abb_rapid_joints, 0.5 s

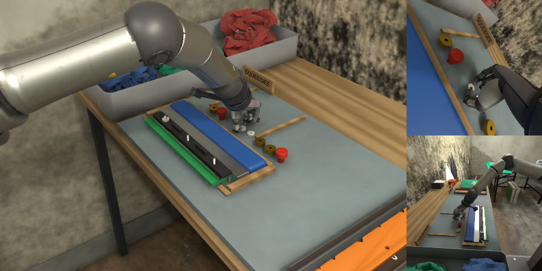R joints 111 21 30 79 -79 -14 37, 623 -99 18, 0 0 -100, 94 34 0, 6, tips 15 25 91, 15 50 92, 6 37 57, -8 34 51. Torso joints 747. Base. Camera 85 -756 582, 44 69 -57, 83 -55 -3
MoveAbsJ [111.4,20.8,30.1,78.7,-79.1,-14.2,37.1], vmax, fine, tool0;
g_MoveTo 5.8;
Set_thumb [14.7,25.0,90.7];
Set_index [15.1,49.8,91.8];
Set_middle [5.6,37.0,56.8];
Set_ring [-8.2,34.2,51.4];
Set_torso [747.2];
Set_base [0.0,0.0,0.0];

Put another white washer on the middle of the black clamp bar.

MoveAbsJ [113.9,22.4,31.8,80.2,-76.9,-16.9,34.2], vmax, fine, tool0;
g_MoveTo 0.0;
Set_thumb [15.7,32.0,87.5];
Set_index [15.7,44.1,89.2];
Set_middle [5.6,37.0,54.3];
Set_ring [-8.1,34.2,48.1];
Set_base [-0.1,0.1,0.0];
